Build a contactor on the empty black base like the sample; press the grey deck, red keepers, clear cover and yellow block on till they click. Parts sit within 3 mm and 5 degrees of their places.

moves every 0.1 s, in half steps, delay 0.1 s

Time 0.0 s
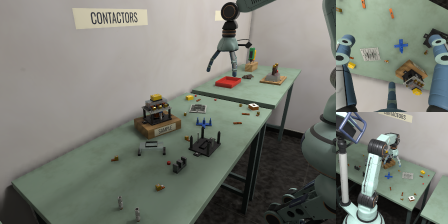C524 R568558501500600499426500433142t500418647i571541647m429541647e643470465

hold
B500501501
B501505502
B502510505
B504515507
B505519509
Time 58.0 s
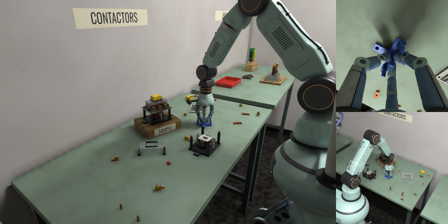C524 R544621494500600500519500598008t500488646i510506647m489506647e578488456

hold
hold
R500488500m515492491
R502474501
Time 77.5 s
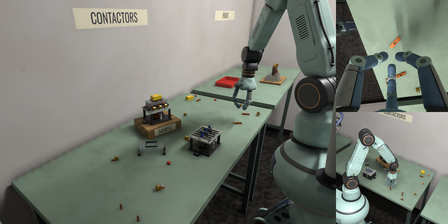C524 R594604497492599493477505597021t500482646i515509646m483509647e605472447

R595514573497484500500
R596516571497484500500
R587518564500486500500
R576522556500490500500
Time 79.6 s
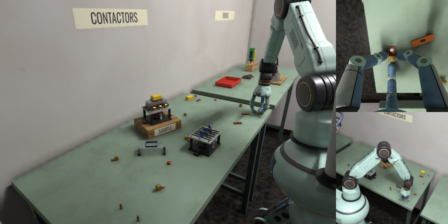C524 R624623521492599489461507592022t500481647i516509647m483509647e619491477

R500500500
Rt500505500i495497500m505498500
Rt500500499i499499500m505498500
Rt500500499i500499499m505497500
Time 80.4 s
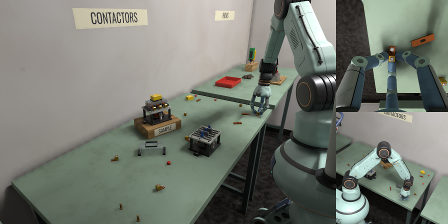C524 R624623521492599489461507592011t500484647i514508647m492505647e619491477

Rt500508497i489494495m507496495
Ri491494495
hold
hold
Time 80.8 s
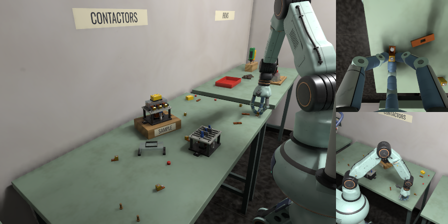C524 R624623521492599489461507592008t500486646i511508647m493504646e619491477

R500486500
R497472498
R486464489500496500500
R472462481500490500500
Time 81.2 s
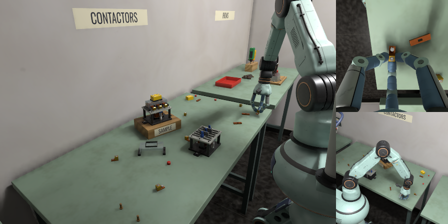C524 R624619520492599489461507592008t500486646i511507647m493504646e619489475

R451464465500482500500
R435472450500474500500i493493495
R417474437498466499500
R407476431498460499500
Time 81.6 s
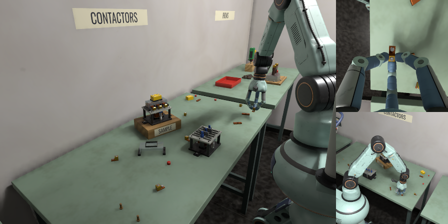C524 R612612512494599488447507584008t500486646i511507646m493504646e613482467

R402476427500454500500t500508496i492492495m507496496
R402476427499450502500t500509495i491491494m508495495
R402476427499448502500t500510495i489491493m509494494
R405476427499446502500
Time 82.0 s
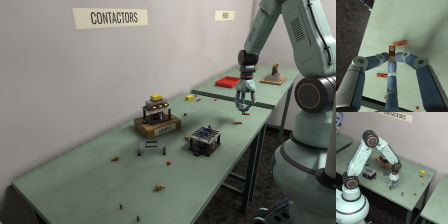C524 R591607496499599487421508561008t500486646i511507646m494504646e603476454

R403476426499444502500i489490493
R400476426499444502500
R402476427499446502500
R402476427499448502500
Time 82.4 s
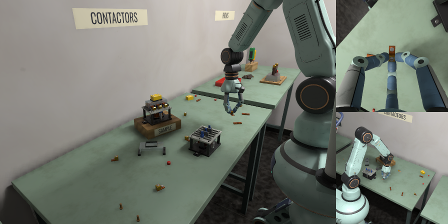C524 R570602480505599488403507524007t500486646i511507646m494504646e597472442

R400476426499448502500
R402476427499450502500
R400476426499452502500
R404480429499456502500
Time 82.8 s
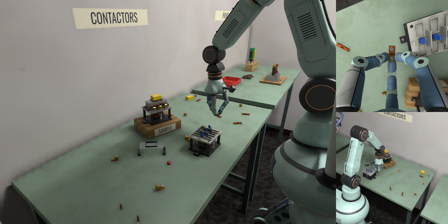C524 R549596464509599491401508485007t500486646i511507646m494504646e593471434

R410492433499464502500
R421508442499472502500
R446526461499482502500i490490493m508495495
R469538478499490502500
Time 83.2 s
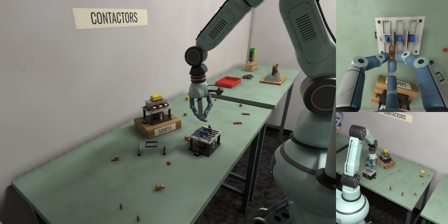C524 R532596451511599494408508461007t500486646i511507646m494504645e585473430

R486538492499496502500
R497530498t500507497i493492496m503498498
R500516500
R500504500500500500500t500508496
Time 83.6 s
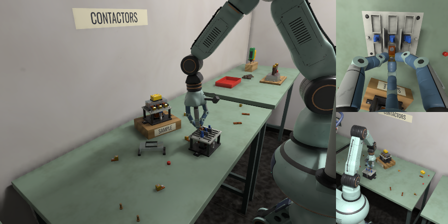C524 R529603449511599494409507458008t500486646i512507646m494504646e578477432

hold
hold
R500508503496502499500
R499514504494502498500
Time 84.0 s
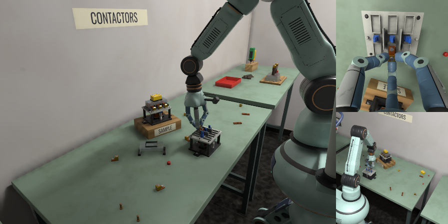C524 R529603449511599493409507458008t500486646i512507647m493504646e578477432

R499514504
R500510500498500499500
R501508498
R500508500
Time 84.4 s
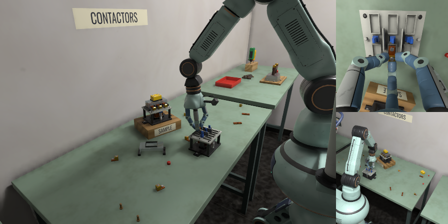C524 R529606449512599490409507459008t500486646i512507647m493504646e575479433

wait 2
Rt500507497i493493496
Rt500502499i498497499m501499500
Rt500499500i501501500m499501500
Rt500497500i503501500m498501500
Ri502501500
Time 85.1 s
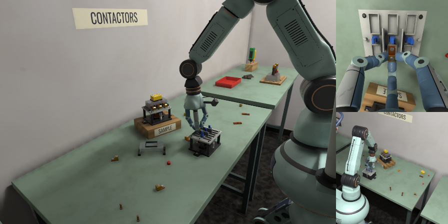C524 R529607449512599490409507459011t500484646i513508647m493505646e575480434

Rm498501500
Rt500502500
Rt500502500m495503500
Rt500501500
hold
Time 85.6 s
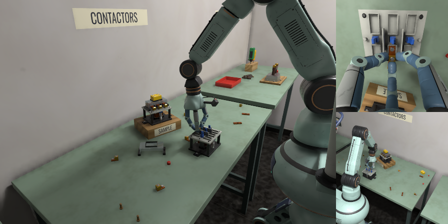C524 R529607449512599490409507459015t500484646i514509647m489507646e575480434

hold
R500490500
R500478500t500497500i502501500m497501501
R495470506
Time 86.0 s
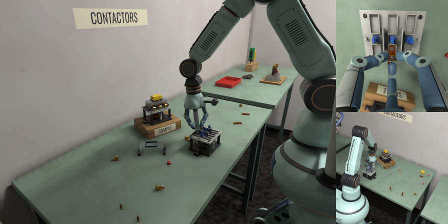C524 R529605449512599491409507459017t500484646i514509647m487508646e575479434

R487472513500502500500
R475492526500508500500m499501500
R462516536500514500500
R458536538502518501500
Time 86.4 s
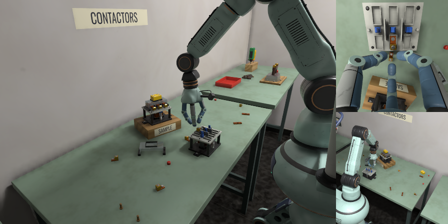C524 R525602453511599490408507462022t500481646i516510647m484509647e576479434

R463544535502518501500
R475544523502514501500
R486542515502508501500
R495536506
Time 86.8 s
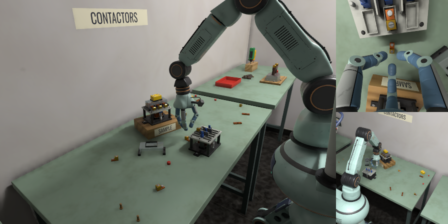C524 R518611460510599490404507473022t500481646i516510647m484509646e568486439

R499526502
R501514498
hold
hold
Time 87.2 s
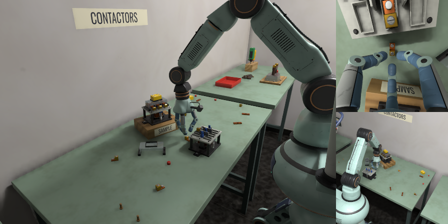C524 R518616460510599490404507474022t500481646i516510647m484509646e565490441

hold
R497508500500502500500
R497518500
R498524499
R500524500
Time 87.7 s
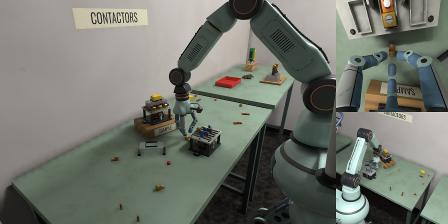C524 R518618460510599490404507475022t500481646i516510647m484509646e564491442

R500522500
R500518500
R500510500
R500504500
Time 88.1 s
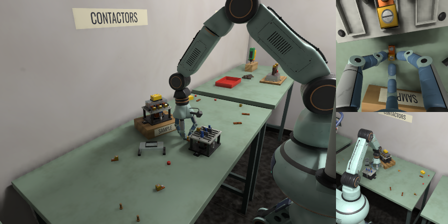C524 R518623460510599490404507475022t500481646i516510647m484509646e561493443

hold
Rt500504500i495497499m504498500
hold
Rt500504500i495497500m504497500
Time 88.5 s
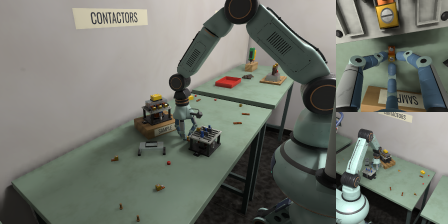C524 R518623460510599490404507475018t500483646i514508647m486509647e561494443

Rt500500501i501500500m504497500
Rt500499500i501500500m504497500
Rm504498500
Rm505497500
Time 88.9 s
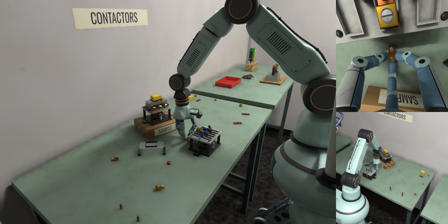C524 R518623460510599490404507475013t500483647i514508647m490505647e561493443

Rm505497500
Rt500501500i499499500m503498500
Rt500504498i495497497m504498497
Rt500505498i493496497m504498496
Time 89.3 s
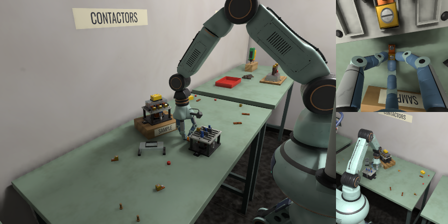C524 R518623460510599490404507475010t500483647i513508647m494503647e561494443

Rt500505498i494496497
Rt500505498i494496497m505497497
Rt500506497i493495496m506497496
hold
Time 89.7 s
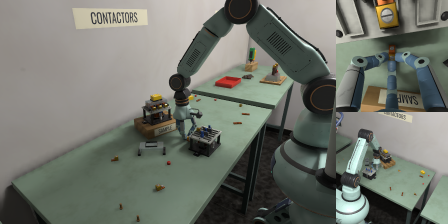C524 R518623460510599490404507475007t500485646i512507646m495503645e561494443

Ri492495496
Ri492494496
R500494500t500506497i492494495
R500482500
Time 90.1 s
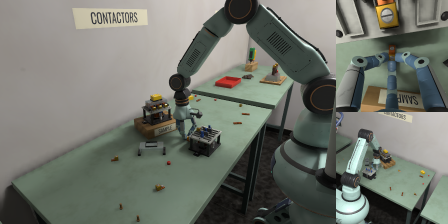C524 R518623460510599490404507475006t500485646i511507646m496502645e561494443

R500472500t500507497i492494495m506496496
R500464500
R500452497i492493495
R502438494i491493495
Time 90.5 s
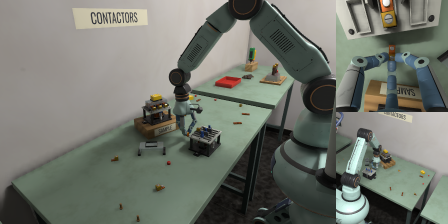C524 R517616460510599490404507475006t500485646i511507646m496502645e564491441

R506428482498494499500t500508497m507496496
R514420463498486499500
R519434446500482497500t500509496i490492494m508496496
R523462434500482497500
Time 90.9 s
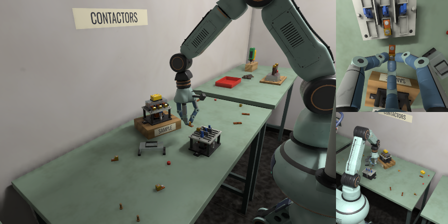C524 R519600454511599490405507468006t500486646i511507646m496502645e572482436

R519492442498486499500
R513516460498492499500
R506528479
R503530492
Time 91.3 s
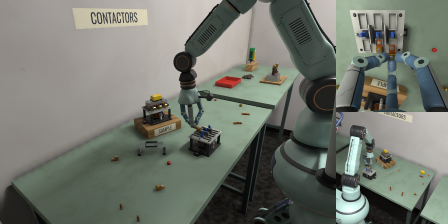C524 R523600443513599491409508460006t500486646i511507646m496502645e576478430

R501522498
hold
hold
hold
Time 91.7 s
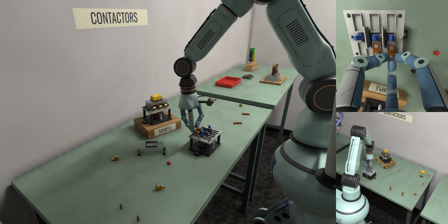C524 R523604443513599491409508460006t500486646i511507646m496502645e574479431

R500506503500496500500
R500512503501492498500
R500512500
R500510500
R500510500
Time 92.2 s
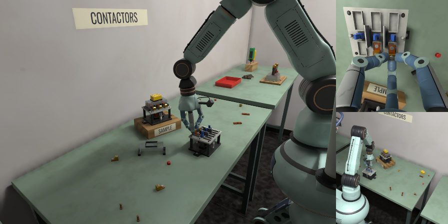C524 R523605443514599492410509457006t500486646i511507646m496502645e572480431

R500508500m506496496
hold
hold
hold
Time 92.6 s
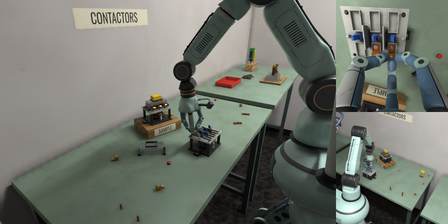C524 R524607443514599492410509457006t500486646i511507646m496502645e571481431

Rt500505498i495495497m503498498
Rt500499500i499500500m501500500
Rt500498500i502501500m498501500
Rt500498500i502501500m498501500
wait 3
Rt500501500m493504501
hold
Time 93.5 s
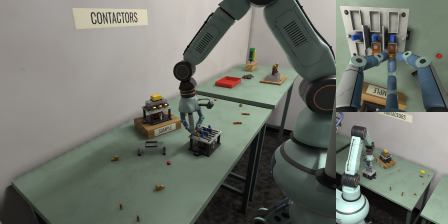C524 R524607443514599492410509457011t500483646i513509646m494503645e571481431

Rm494504501
hold
hold
R500488500
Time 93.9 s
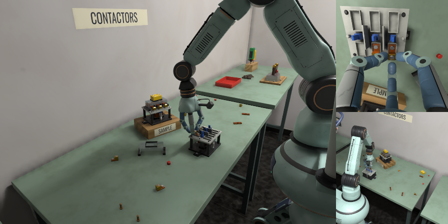C524 R524607443514599492410509457016t500484646i514509646m487508646e571481431

R500474500t500498500i503501500m497501500
R496464495
R492462484500496500500t500498500m498501500
R480468464500486500500m499501500
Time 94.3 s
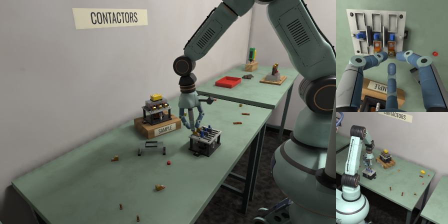C524 R523601442513599492410509457020t500482646i516509646m485508646e574479430

R467478442500476500500m499501500
R454496422500464500500
R445510407500452500500
R443520401499442502500
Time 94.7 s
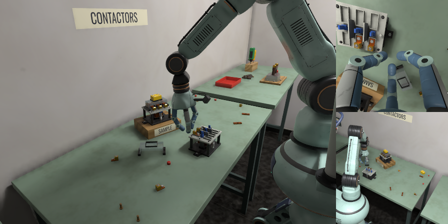C524 R515598429515599495422509438022t500481646i516510646m484509646e573479425

R443522401499438502500
R443522403499438502500
R444522402499438502500
R446522403499440502500
